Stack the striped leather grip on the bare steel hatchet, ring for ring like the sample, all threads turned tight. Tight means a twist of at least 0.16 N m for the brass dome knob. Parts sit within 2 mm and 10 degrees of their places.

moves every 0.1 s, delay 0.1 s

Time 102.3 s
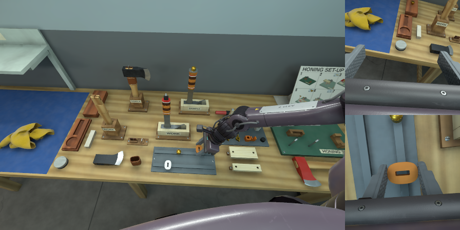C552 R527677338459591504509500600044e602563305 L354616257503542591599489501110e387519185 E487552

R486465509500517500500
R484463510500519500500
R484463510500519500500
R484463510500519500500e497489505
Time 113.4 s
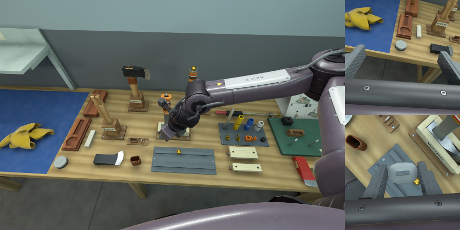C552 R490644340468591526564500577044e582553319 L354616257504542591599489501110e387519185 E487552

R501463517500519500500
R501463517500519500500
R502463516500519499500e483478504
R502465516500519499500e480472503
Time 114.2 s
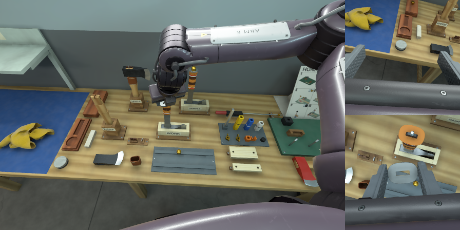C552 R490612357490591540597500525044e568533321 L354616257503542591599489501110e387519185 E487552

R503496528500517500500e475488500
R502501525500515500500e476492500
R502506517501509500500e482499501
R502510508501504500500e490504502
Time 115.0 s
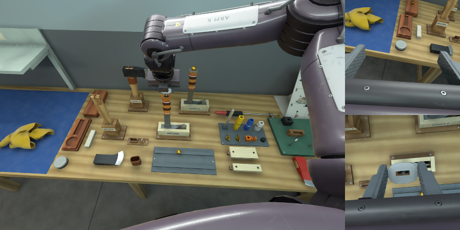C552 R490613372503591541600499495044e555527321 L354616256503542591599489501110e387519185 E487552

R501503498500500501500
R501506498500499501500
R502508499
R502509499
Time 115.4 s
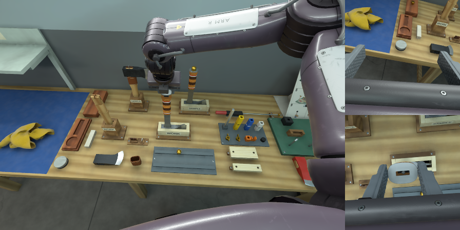C552 R490615371502591541600500495044e556528321 L354616256504542591599489501110e388519185 E487552

R501509499
R501508499
R502505499
hold
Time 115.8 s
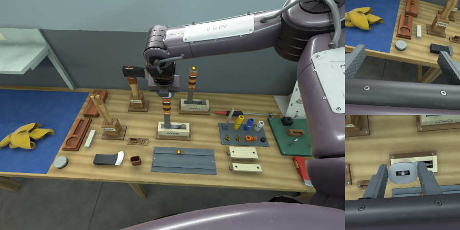C552 R490619371502591541600500496044e555530322 L354616256503542591599489501110e388519185 E487552

hold
hold
R501500499500500500513
hold
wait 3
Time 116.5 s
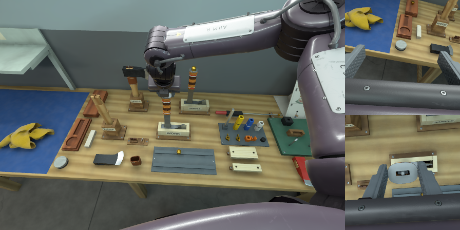C552 R490619371502591541600500496046e556530322 L354616256503542591599489501110e387519185 E487552

hold
R501498494500499501500
R500497485500496501500
R500498476500492500500
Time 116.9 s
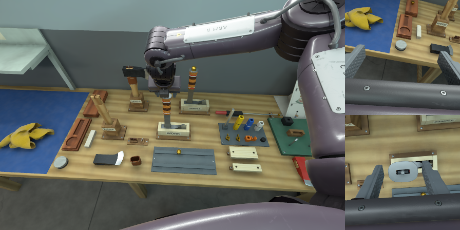C552 R490619370501591541600500496057e556530322 L354616256504542591599489501110e388519185 E487552

R501502469500488500500
R502509470499485500484
R504517477497483500500
R505522483496482499500
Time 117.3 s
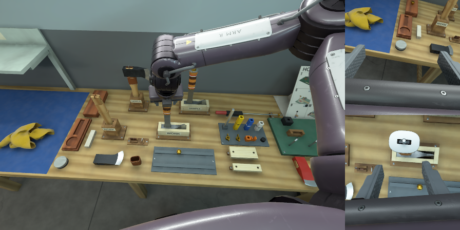C552 R490621359494591540599500514057e562530321 L354616256504542591599489501110e388519185 E487552

R505524485497482499500
R505523485497482499500e512506499
R506523483497481499500
R506522483497481499500
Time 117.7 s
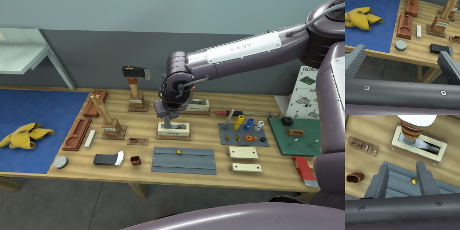C552 R492631352486593533591500540041e568533321 L354616256504542591599489501110e387519185 E487552

R506523484497482499500
R506523485497482498500
R507523486497481498500
R507523488497481498500
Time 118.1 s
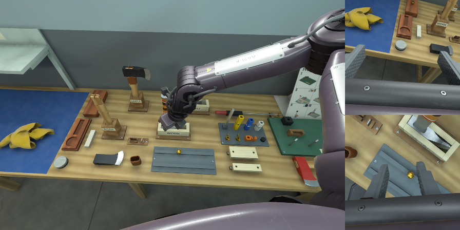C552 R494641345480595523576500565041e572537321 L354616257503542591599489501110e387519185 E487552

R507523489497482497500e502515502
R507522491497482496500e498517503
R508523493497482495500e497518503
R508522495498483495500e495516503
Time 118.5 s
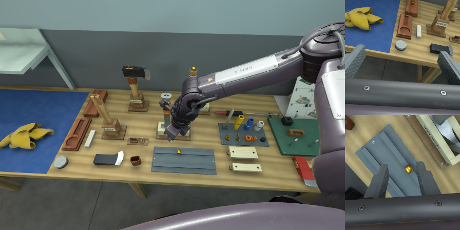C552 R497652341480597513555501584041e573543322 L354616256503542591599489501110e387519185 E487552

R508522496498483495500e488512504
R509522497498482494500e488512504
R508522497498482494500e489517504
R508522496499482494500e487515503 Le500502500
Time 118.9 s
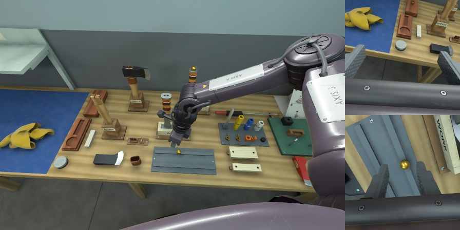C552 R500662339486599504530500595041e569550323 L354616256503542591599489501110e387519185 E487552

R509521497499482494500e488516502
R509520497499483494500e489515501
R508520498500485495500e488515501
R507517498501487496500e489513501
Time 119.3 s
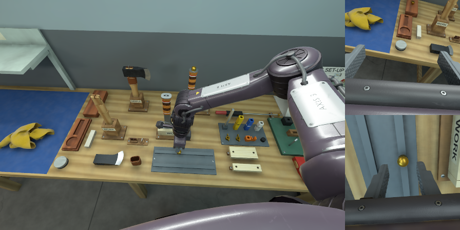C552 R503672338494600499503501600041e565557324 L354617256504542591599489501110e387519185 E487552

R506512498500490497500e494509500
R504506499500494498500e495507500
hold
R501500499
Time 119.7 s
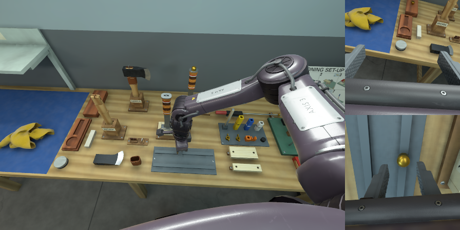C552 R505678338499600499488501599041e562561324 L354616256503542591599489501110e387519185 E487552

hold
hold
hold
R501506500
R501513500501500500500
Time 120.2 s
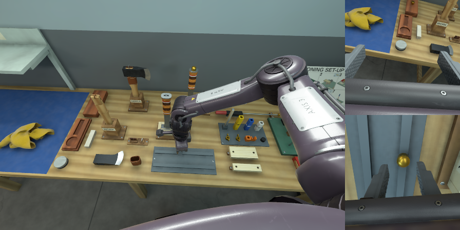C552 R505678338500600499487501599041e562561324 L354616256503542591599489501110e387519185 E487552

R501515500
R500513499
R501512500
R501510500e498511498
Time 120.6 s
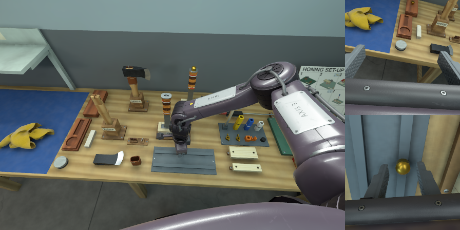C552 R505685338500600500487500599041e560565324 L354616256503542591599489501110e387519185 E487552

R501505499e501508498
hold
hold
R501500499500500500476
hold
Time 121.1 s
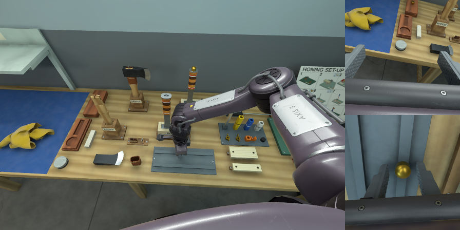C552 R505687338500600500487500599041e560568323 L354616256503542591599489501110e387519185 E487552

R501499500
R501499500
hold
hold
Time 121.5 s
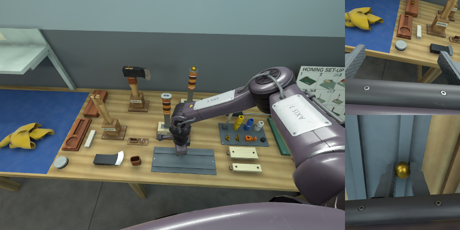C552 R505687338500600500487500599021e559568323 L354616256504542591599489501110e387519185 E487552

R501497499
R501487499500499500500
R501475500500498500500
R501463499500494500500
R501455499500488500500
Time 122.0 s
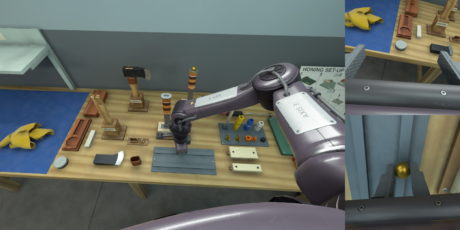C552 R505682338500600500486500599021e561565324 L354616256504542591599489501110e387519185 E487552

R501450500500485500500
R501447499500483500500
R501445499500482500500
R501445499500482500500
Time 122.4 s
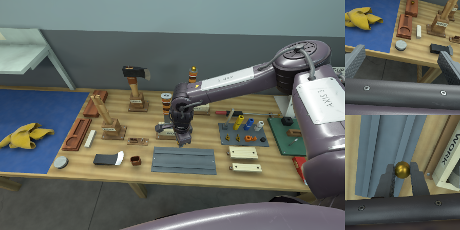C552 R505660338500600501465499594021e567551324 L354616256504542591599489501110e387519185 E487552

R501445499499483500500
R500446501499483499500
R497447507500482499500e498467493
R493450515500481500500
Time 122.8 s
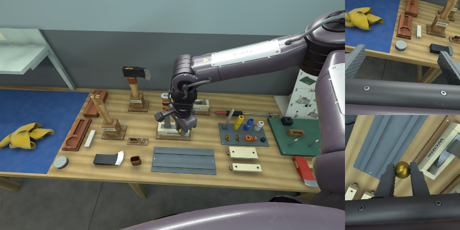C552 R505635338500600500441500581021e571536321 L354616256504542591599489501110e387519185 E487552

R486458526500482500500
R481467534500484500500e467475498
R479475540500485500500e460478498
R479481541501487500500
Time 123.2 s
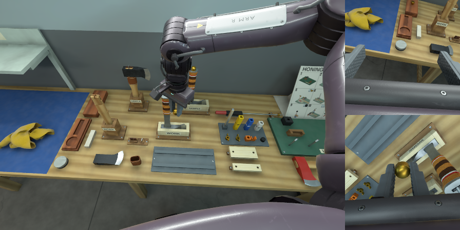C552 R499617349500600500421500562021e563524319 L354616257503542591599490501110e387519185 E487552

R483489536501490500500
R489496530501493500500
R496502523500496500500
R500505517500498501500
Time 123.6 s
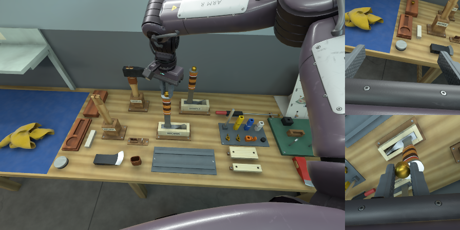C552 R491612365500600500412500548021e548522319 L354616256503542591599489501110e388519185 E487552

R501505509
R502501502501500500500
hold
R501499498
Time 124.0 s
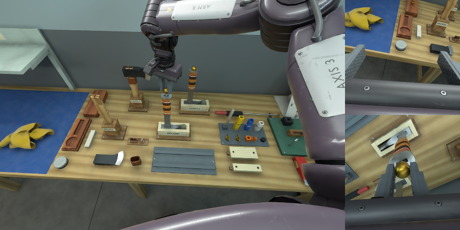C552 R490613370500600500411500546021e544524319 L354616256503542591599489501110e388519185 E487552

hold
hold
hold
hold
R501500498
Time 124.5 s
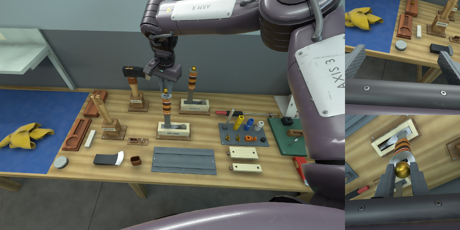C552 R490613370500600500411500547021e544524319 L354616256503542591599489501110e388519185 E487552

hold
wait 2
R502500499
R503502500
R503504500499500500500
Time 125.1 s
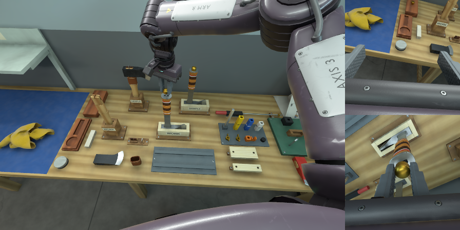C552 R490614370500600500412500547021e544524320 L354616256504542591599489501110e388519185 E487552

R502505499
R501505499
R501504499
R501503499
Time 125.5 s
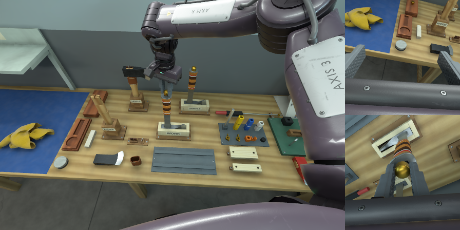C552 R491616370500600499411500547021e544525320 L354616256503542591599489501110e388519185 E487552

R502504498
R502503499
R501499499
hold
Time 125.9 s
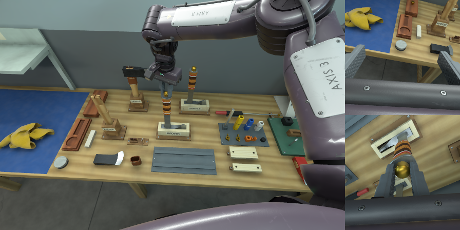C552 R491617370500600500411500547021e544526320 L354616256503542591599489501110e388519185 E487552

hold
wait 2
R502499499
R502499499500501500500
R502499499500518500500
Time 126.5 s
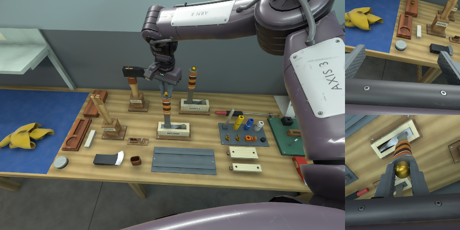C552 R490617370500600499411500546021e544526320 L354616256504542591599489501110e387519185 E487552

R502499499500538500500
R502499499500548500500
R501499499501551500500e501507502
R501499499501551500500
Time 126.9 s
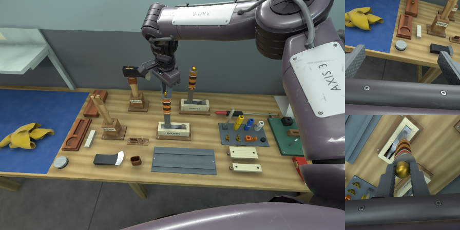C552 R491617370500600499443500582021e545529321 L354616256504542591599489501110e388519185 E487552

R501499499500551500500e498502500
R501499499500551500500e497499499
R501499499501551500500e498500500
R501499499501551500500e498501500
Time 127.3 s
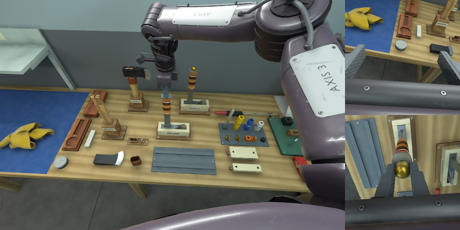C552 R491617370500600500518500598021e545530322 L354616256503542591599489501110e388519185 E487552

R502499499500551500500e498502500
R502499499500552500500e497501500
R502499499501551500500e497500500
R502500499501551500500e497500500
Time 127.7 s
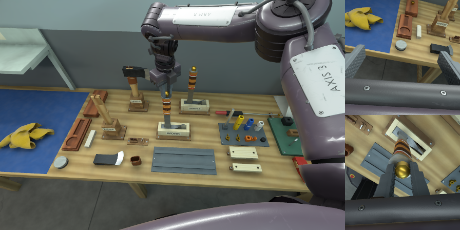C552 R491617370500600500582500557021e546530322 L354616256503542591599489501110e388519185 E487552

R502500499500552500500e496499499
R502500499500551500500e496501500
R502500499500551500500e498502500
R502500500500551500500e496502500
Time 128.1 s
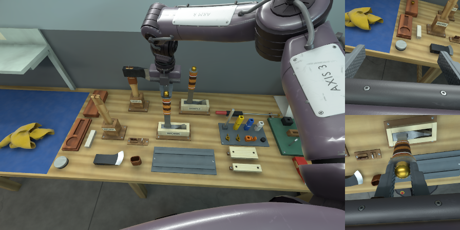C552 R491617370500600500598500482021e546530322 L354616256503542591599489501110e388519185 E487552

R502500499500551500500e496502500
R502500499500551500500e497501500
R502500499500551500500e495500500
R502500499500552500500e496501500
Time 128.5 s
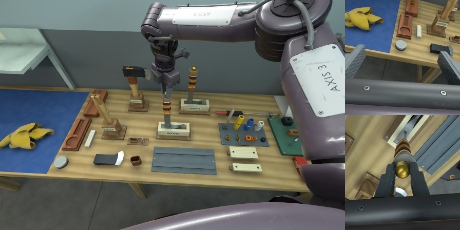C552 R491617370500600500557500418021e546530322 L354616256504542591599489501110e388519185 E487552

R502500499500552500500e497501500
R502500499500551500500e497501500
R502500499500551500500e497502500
R502500499500551500500e497502500
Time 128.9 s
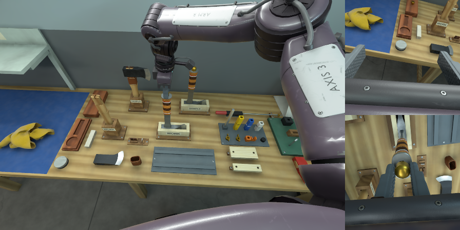C552 R491618370500600500482500402021e545530322 L354616256504542591599489501110e388519185 E487552

R502500499500551500500e497503501
R502500499500551500500e497503501
R502500499500550500510e497501500
R502500499500534500500
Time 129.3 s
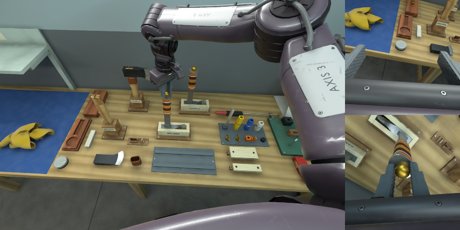C552 R491618370500600500424500435021e546530322 L354616256504542591599489501110e388519185 E487552

R502500499500513500500
hold
R502499498500498500500
R501499498500482500500
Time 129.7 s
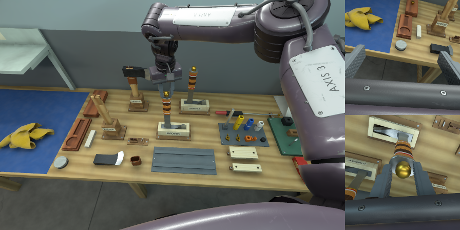C552 R491618370500600500404500470031e546531322 L354616256503542591599489501110e388519185 E487552

R501499499500462500500
R501499499500452500500e492488495
R501499499500449500500
R501499499500449500500
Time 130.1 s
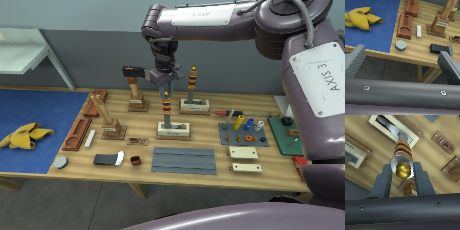C552 R491618370500600500429500429031e544527321 L354616256504542591599489501110e388519185 E487552

R502500499500449500500e496496498
R502499499500449500500e498500500
R501500499500449501500e499503501
R501500499500449501500e498501500
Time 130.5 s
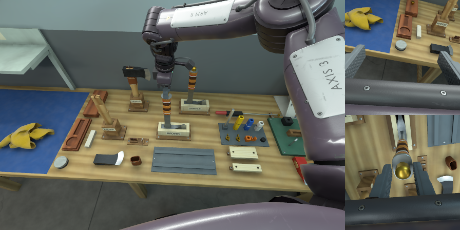C552 R491618370501600500500500400031e543525320 L354616256504542591599489501110e388519185 E487552

R501499498500448500500e497501500
R501498498500449500500e497502501
R501500499500449500500e498503501
R502500500500449500500
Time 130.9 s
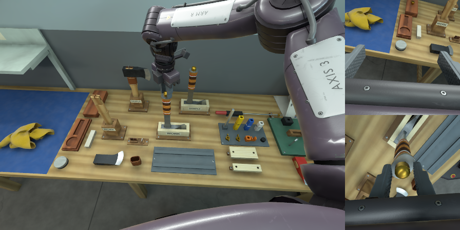C552 R490618370500600500564500423031e543525320 L354616256503542591599489501110e387519185 E487552

R502500499500449500500e498500499
R501499499500449501500e500503501
R502499499500449500500e500502500
R501499499501449500500e498501500
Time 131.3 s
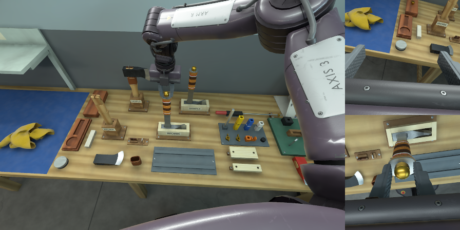C552 R491618370500600500600500500031e544525320 L354616256503542591599489501110e388519185 E487552

R501500499500449500500e498502500
R501499499500449500500e498503501
R501499499500449500500
R502500499500449500500e497499499
